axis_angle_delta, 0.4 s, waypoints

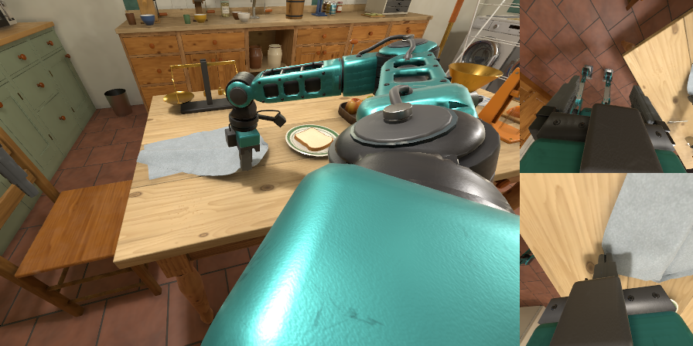R 351 -460 58, 1 0 -100, 76 -65 1, 1. L 451 -42 242, 0 0 -100, 0 -100 0, 94. Camera 82 -73 447, 37 -65 -67, -87 -50 0

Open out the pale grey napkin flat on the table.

right position: -8.7 -2.0 -1.5; rotation: 0.00 0.01 1.00 25.2; gripper: 0.2
left position: 0.0 0.0 0.0
